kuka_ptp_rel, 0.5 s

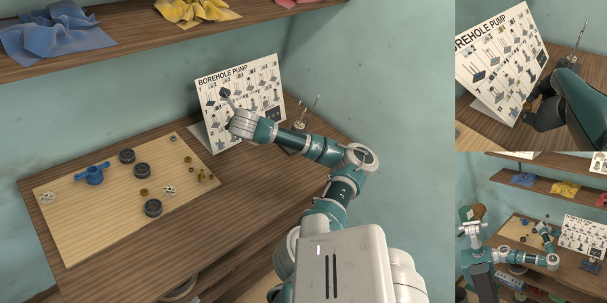R joints 97 118 -87 120 -138 96 -49, 276 -646 205, 47 -32 -82, -56 -83 0, 6, tips 16 32 124, 16 61 125, 6 44 66, -10 42 58, -22 40 53. Torso joints 720. Base. Camera 226 129 886, 4 -69 -72, -98 -18 12

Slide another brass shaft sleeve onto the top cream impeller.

PTP_REL {A1 0.47, A2 9.15, A3 6.97, A4 -8.95, A5 2.43, A6 -6.21, A7 -14.41}
GRIP(0.0)
